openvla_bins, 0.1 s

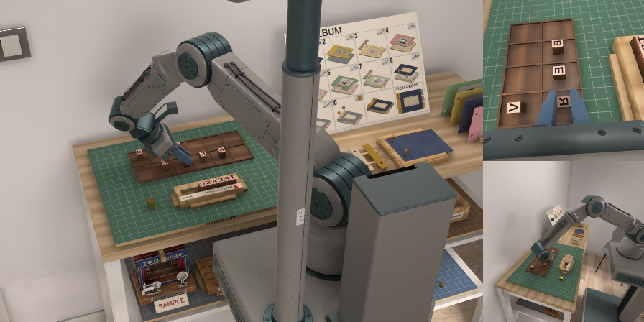R -146 -10 1800, 62 48 63, 34 56 -76, 19. Base. Camera 1932, -1 -80 -60

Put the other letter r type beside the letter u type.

128 122 124 128 128 128 0 128 128 128
